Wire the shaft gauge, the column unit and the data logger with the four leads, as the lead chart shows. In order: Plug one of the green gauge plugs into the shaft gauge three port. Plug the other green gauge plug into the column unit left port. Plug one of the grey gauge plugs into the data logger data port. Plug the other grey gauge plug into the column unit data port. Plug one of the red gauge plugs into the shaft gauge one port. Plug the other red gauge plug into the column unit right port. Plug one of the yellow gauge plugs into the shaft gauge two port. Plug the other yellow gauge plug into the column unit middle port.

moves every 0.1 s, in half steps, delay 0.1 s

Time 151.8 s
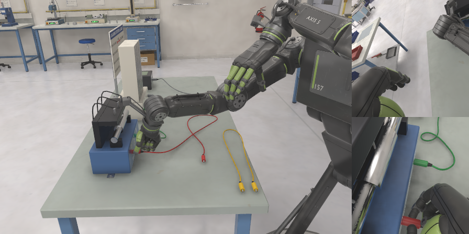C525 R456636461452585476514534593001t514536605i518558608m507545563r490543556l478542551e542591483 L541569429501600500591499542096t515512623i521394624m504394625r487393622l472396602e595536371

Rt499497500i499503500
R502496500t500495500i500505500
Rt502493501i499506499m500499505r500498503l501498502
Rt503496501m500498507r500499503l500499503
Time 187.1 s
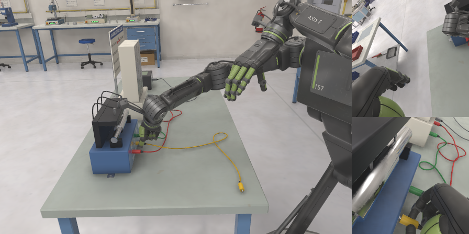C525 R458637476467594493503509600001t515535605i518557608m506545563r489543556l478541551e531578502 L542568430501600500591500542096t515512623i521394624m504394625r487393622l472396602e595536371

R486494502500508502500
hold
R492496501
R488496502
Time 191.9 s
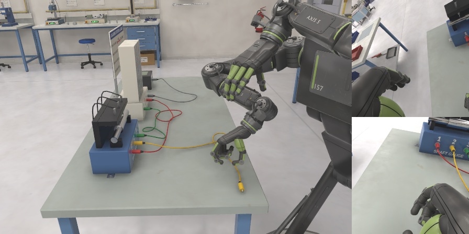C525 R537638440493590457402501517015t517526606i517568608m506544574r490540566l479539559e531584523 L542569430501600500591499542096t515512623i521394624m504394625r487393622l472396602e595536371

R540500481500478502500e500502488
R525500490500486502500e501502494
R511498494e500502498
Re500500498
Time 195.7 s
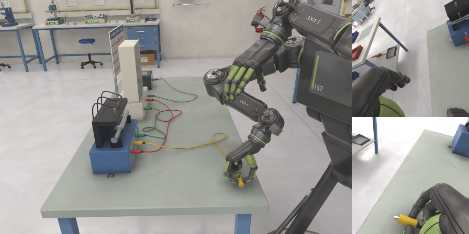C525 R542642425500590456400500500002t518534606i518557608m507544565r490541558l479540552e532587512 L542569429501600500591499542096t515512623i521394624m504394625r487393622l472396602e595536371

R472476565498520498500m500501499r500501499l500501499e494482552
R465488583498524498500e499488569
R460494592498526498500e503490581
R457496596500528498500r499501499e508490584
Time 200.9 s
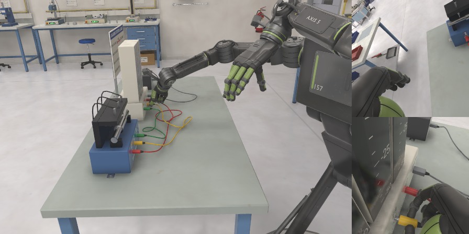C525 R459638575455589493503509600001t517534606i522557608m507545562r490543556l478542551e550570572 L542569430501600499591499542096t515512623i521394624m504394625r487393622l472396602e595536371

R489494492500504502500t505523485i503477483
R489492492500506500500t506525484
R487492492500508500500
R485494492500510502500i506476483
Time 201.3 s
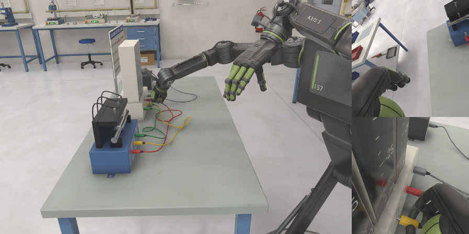C525 R458637574455589495506509599001t516535606i519557608m507545563r490543556l478542551e548570570 L542568430501600500591500542096t515512623i521394624m504394625r487393622l472396602e595536371

R484494490498510502500
R484494490498508500500
R482494491498508500500
R484496490500506500500
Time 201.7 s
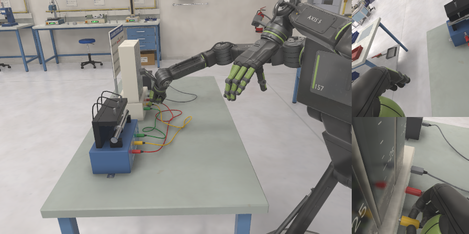C525 R456637574455589498513509599001t515535606i518557608m507545563r490543556l478542551e546571566 L542568430501600499591500542096t515512623i521394624m504394625r487393622l472396602e595536371

R484494490
R484496490498500502500
R484496490
R482496491t507523484i506476482
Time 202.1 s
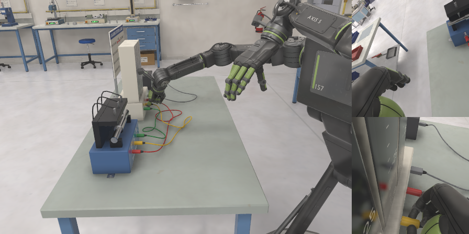C525 R456637574455589500517509598000t514536606i518557608m507545563r490543556l478542551e544572565 L542568430501600499591500542096t515512623i521394624m504394625r487393622l472396602e595536371

hold
R482496491
hold
hold
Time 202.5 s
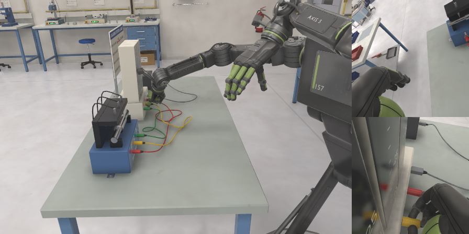C525 R455637574455589500517509598000t512536605i518557608m507545563r490543556l478542551e544572564 L542568430501600499591500542096t515512623i521394624m504394625r487393622l472396602e595536371

hold
R502500498500500500500
R503500495500498500500t507518489i505480487
R501500496500498500500t502507497i502493497
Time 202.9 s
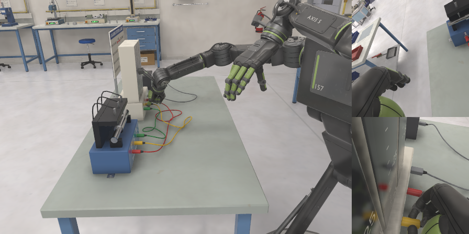C525 R456637574454589499517509598000t513536606i518557608m507545563r490543556l478542551e544572565 L542568430501600499591500542096t515512623i521394624m504394625r487393622l472396602e595536371

R499498494t499499499i500501500
Rt499497500i499503500
Rt499495501i499504500
Rt503492501i499506499m500499505r500498503l501498502
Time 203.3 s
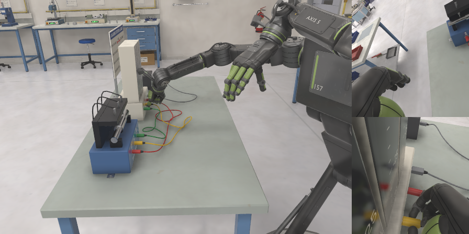C525 R455637574454589499516509598004t512534605i518560609m507545563r490543556l478542551e545572566 L542569430501600500591499542096t515512623i521394624m504394625r487393622l472396602e595536371

Rt504496501i499506499m500498507r501497504l500499503
Rt504499500i499503499m500499507r500498506l501498506
Rt503498500i500503500m500500506l500499504
R508492501i500501500l500500502
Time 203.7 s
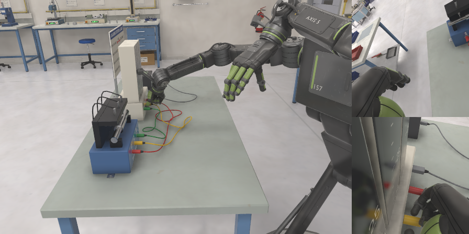C525 R455637573454589499516509598011t516529606i517566608m507543571r490540561l479540556e545572565 L542569430501600500591499542096t515512623i521394624m504394625r487393622l472396602e595536371

R512488500r500500502l500500502
R520480501m499500501r500500502
R529472501r500500502
R539462502m500500501r500500502l501500501
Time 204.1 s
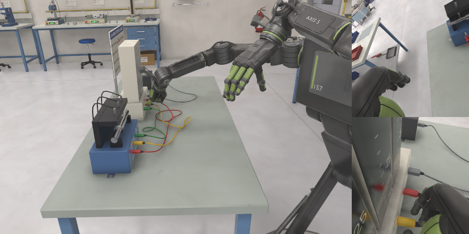C525 R458635573454589499516509598014t517526606i517567608m506543574r490540564l478539558e547570568 L541569430501600500591499542096t515512623i521394624m504394625r487393622l472396602e595536371

R547454500
R547452500l500500501
R541458501
R531470501
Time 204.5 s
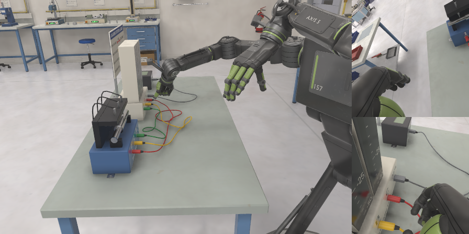C525 R467626574454589499516509598014t517526606i517567608m506543574r490540566l479539559e554567576 L542569430501600500591499542096t515512623i521394624m504394625r487393622l472396602e595536371

R520478501
hold
R504494499
hold
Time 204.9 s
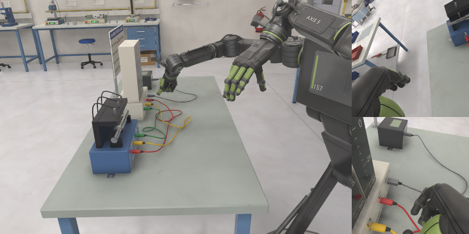C525 R470622574454589499516509598014t517526606i517567608m506543574r490540566l478539559e557565579 L542569430501600500591499542096t515512623i521394624m504394625r487393622l472396602e595536371

hold
R514490502
R530482507t499494501i499506500
R553470514t498485507i498517509
R572460519t499482514i498525517
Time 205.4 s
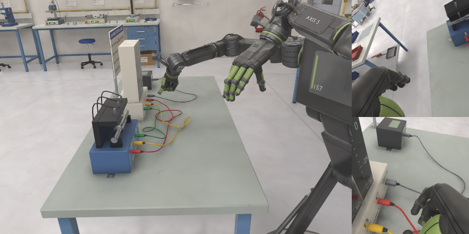C525 R473621575454589499516510598016t517525606i517569608m506543574r490540566l478539559e560565581 L541569430501600500591499542096t515512623i521394624m504394625r487393622l472396602e595536371

R582454521t499475516i499530513
R587452522t502476509
R585454523t500483502i501509499
R576458520t499492499
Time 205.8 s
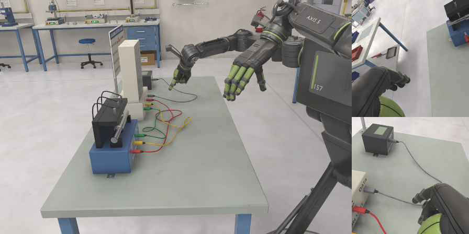C525 R490612579454589499516510598063t516496624i515604624m506543574r490540566l478539559e574561590 L542568430501600500591499542096t515512623i521394624m504394625r487393622l472396602e595536371

R557468513e550500520
R538480508
R519490503
R506496501502500500500
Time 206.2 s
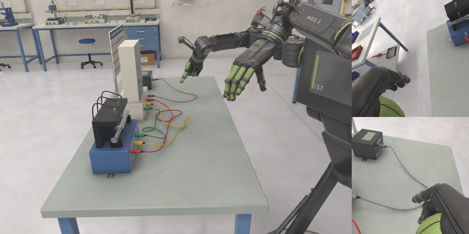C525 R502605582454589499516510598070t515488623i516603625m506543574r490540566l478539559e586560594 L542568430501600500591499542096t515512623i521394624m504394625r487393622l472396602e595536371

hold
hold
R504496499
hold
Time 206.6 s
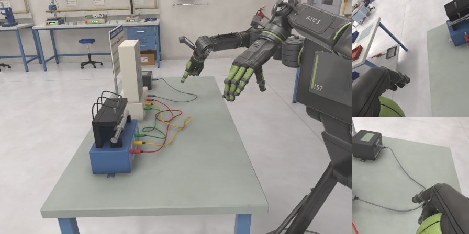C525 R502605582454589499516509598070t515488623i516603625m506543574r490540566l478539559e587560594 L542569430501600500591499542096t515512623i521394624m504394625r487393622l472396602e595536371

hold
hold
hold
hold
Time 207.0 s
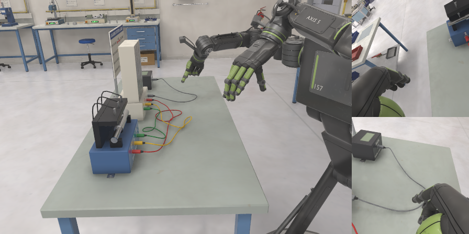C525 R503605583454589499516509598070t515488623i516603625m506543574r490540566l478539559e587560594 L542569430501600500591499542096t515512623i521394624m504394625r487393622l472396602e595536371

hold
hold
hold
hold
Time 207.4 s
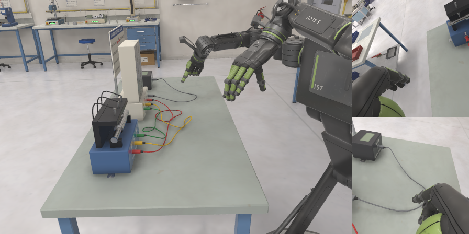C525 R503605583454589499516509598070t515488623i516603625m506543574r490540566l478539559e587560594 L542569430501600500591499542096t515512623i521394624m504394625r487393622l472396602e595536371

done
